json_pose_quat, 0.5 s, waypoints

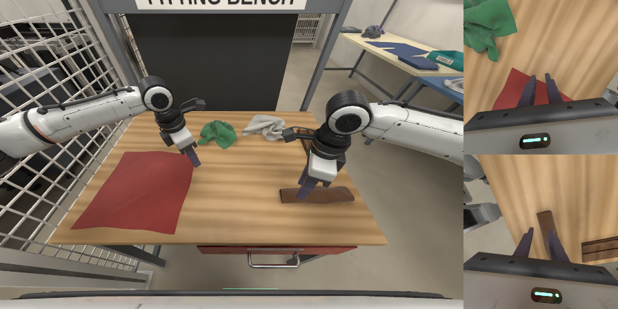R 377 -211 953, -3 -3 -100, 93 -38 -2, 38. L 493 131 945, 8 -13 -99, -84 -54 1, 25. Base. Head 0 49. Camera 148 0 1368, 66 0 -75, 0 -100 0
{"right": {"position": [0.377, -0.211, 0.953], "rotation": [0.005, 0.830, 0.558, -0.021], "gripper": 0.038}, "left": {"position": [0.493, 0.131, 0.945], "rotation": [0.040, 0.876, -0.475, 0.068], "gripper": 0.025}, "base": [0.000, 0.000, 0.000], "head": [-0.001, 0.850]}

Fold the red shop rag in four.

{"right": {"position": [0.362, -0.138, 0.946], "rotation": [0.006, 0.910, 0.413, -0.031], "gripper": 0.035}, "left": {"position": [0.518, 0.140, 0.937], "rotation": [0.030, 0.924, -0.374, 0.069]}, "head": [-0.001, 0.849]}
